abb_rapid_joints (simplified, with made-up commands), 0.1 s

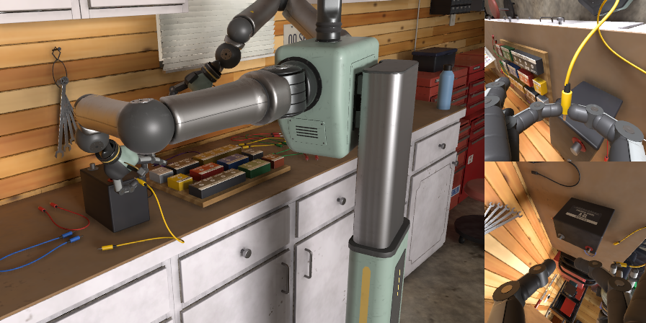R joints 127 20 -108 127 -50 -20 24, 515 70 319, 60 43 -67, -80 26 -55, 24, tips 0 -22 145, 23 103 129, 0 20 146, -23 103 129. L joints 85 79 -90 108 -58 32 24, 476 283 170, 6 -68 -73, 25 72 -65, 5, tips 0 12 128, 23 -79 145, 0 -10 130, -23 -79 145. Torso joints 828. Base. Camera -398 1199 658, 48 -81 -33, -86 -51 -2
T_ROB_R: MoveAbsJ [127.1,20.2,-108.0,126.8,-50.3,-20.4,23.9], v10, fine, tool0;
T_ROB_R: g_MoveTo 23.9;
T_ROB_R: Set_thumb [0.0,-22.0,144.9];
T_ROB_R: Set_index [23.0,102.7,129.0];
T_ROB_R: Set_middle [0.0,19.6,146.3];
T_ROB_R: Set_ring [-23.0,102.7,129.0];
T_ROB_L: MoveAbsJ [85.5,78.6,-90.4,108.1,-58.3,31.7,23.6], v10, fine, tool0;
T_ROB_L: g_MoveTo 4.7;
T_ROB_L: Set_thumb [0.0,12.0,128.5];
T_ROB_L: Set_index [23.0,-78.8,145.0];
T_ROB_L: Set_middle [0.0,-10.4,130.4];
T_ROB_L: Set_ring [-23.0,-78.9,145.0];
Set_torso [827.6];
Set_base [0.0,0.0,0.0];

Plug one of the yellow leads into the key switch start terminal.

T_ROB_R: MoveAbsJ [127.1,18.9,-110.2,128.2,-47.2,-26.8,8.8], v100, fine, tool0;
T_ROB_R: g_MoveTo 24.0;
T_ROB_R: Set_thumb [0.0,-22.5,145.3];
T_ROB_R: Set_middle [0.0,19.8,146.2];
T_ROB_L: MoveAbsJ [85.4,78.6,-89.7,110.6,-53.5,32.5,48.2], v200, fine, tool0;
T_ROB_L: g_MoveTo 0.0;
T_ROB_L: Set_thumb [0.0,4.2,123.8];
T_ROB_L: Set_index [23.0,-78.5,145.2];
T_ROB_L: Set_middle [0.0,4.2,121.5];
T_ROB_L: Set_ring [-23.0,-78.5,145.2];
Set_torso [829.6];
Set_base [0.0,0.1,0.0];
